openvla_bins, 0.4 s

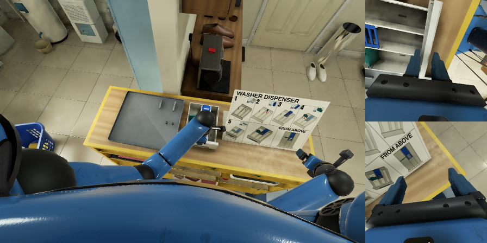R 542 160 723, 36 -10 93, 81 54 -25, 94. L 88 93 870, 0 45 89, -17 88 -44, 27. Base. Head 9 63. Camera 907, 0 -45 -89

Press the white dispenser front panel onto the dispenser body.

128 128 128 128 128 128 255 107 89 132 166 149 116 240 128 128 128 128 128
